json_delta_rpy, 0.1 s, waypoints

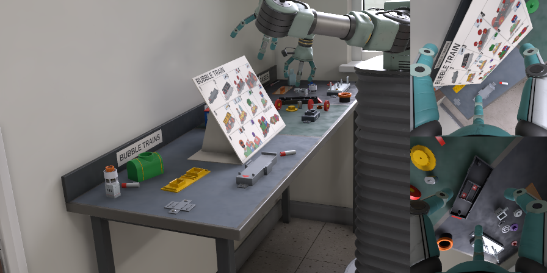R 625 -233 104, 25 -1 -97, 48 -87 13, 98, tips 0 -57 147, 49 29 147, -49 29 147. L 460 302 330, 46 9 -89, -16 -97 -19, 142, tips 0 82 147, 71 -41 147, -71 -41 147. Base. Camera -552 1745 566, 63 -72 -29, -77 -64 -7

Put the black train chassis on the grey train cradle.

{"right": {"position": {"x": 4.8, "y": -2.0, "z": -6.0}, "rotation": {"roll": -0.1, "pitch": 0.0, "yaw": 0.0}, "thumb": {"thumb_x": 0.0, "thumb_y": -0.2, "thumb_z": 0.0}, "index": {"index_x": 0.3, "index_y": 0.1, "index_z": -0.5}, "middle": {"middle_x": -0.3, "middle_y": 0.1, "middle_z": -0.4}}, "left": {"position": {"x": -0.3, "y": -0.4, "z": 1.0}}}
